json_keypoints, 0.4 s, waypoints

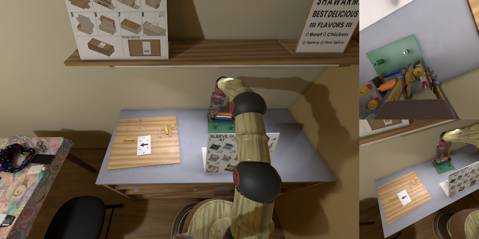R 785 102 136, 0 0 -100, 17 99 0, 36. Base. Camera 55 210 932, 60 14 -79, 22 -98 0
{"arm": {"points": [785.1, 101.6, 255.8, 780.3, 74.5, 135.7, 789.8, 129.7, 135.9]}, "base": [0.0, 0.0, 0.000]}

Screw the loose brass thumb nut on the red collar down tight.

{"arm": {"points": [785.2, 101.5, 255.7, 783.4, 92.1, 135.7, 786.8, 111.8, 135.8]}, "base": [0.2, 0.1, 0.000]}
